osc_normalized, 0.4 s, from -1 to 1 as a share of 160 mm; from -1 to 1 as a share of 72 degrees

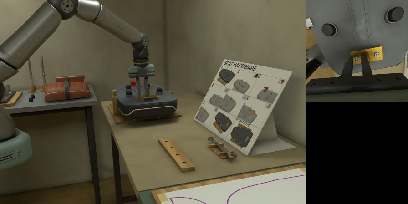R 632 -128 135, 1 0 -100, 78 -63 1, 20. Base. Camera -273 -1050 418, 70 67 -25, 68 -73 -4

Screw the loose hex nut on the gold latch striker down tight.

[-0.002, 0.002, -0.008, -0.001, 0.000, 0.601, 0.64, 0.000, 0.000, 0.000]
